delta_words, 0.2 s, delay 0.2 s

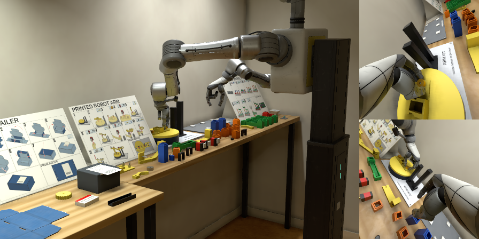R 187 412 2494, 0 100 0, -99 0 14, 20, tips 14 25 134, 17 76 135, 7 47 80, -11 43 71. L -79 517 2417, -1 100 1, -9 1 -100, 21, tips 15 -32 134, 25 -68 135, 7 -71 135, -11 -45 62. Base. Camera 604, 0 20 98, 100 0 0

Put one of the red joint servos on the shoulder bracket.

R near 1t500499500i500500500m500500500r500500499 L right 2 ccw 24 open 1t500500499i500499500m500501500r500500500 B500500500
